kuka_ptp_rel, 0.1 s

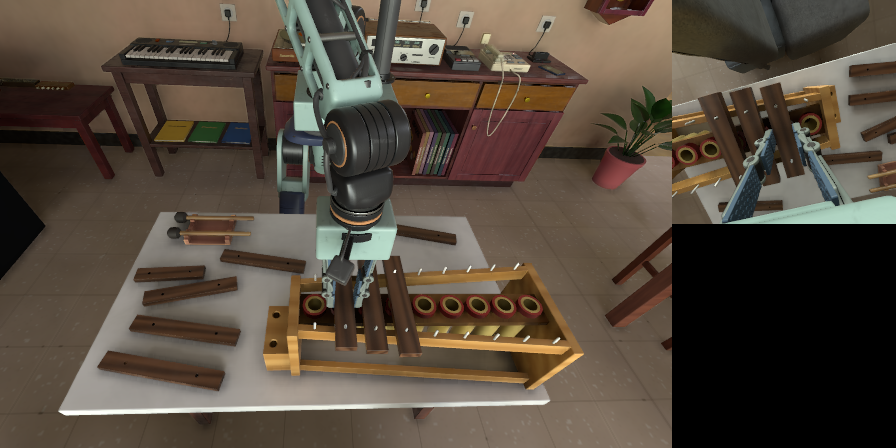R joints 25 50 40 85 -36 58 24, 598 5 932, 0 0 -100, 0 -100 0, 31. Torso joints 390. Base. Camera 882 -42 1376, -71 6 -71, 3 100 5

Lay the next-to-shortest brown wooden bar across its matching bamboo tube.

PTP_REL {A1 0.06, A2 -0.04, A3 0.01, A4 0.10, A5 -0.02, A6 -0.12, A7 -0.01}
GRIP(41.0)
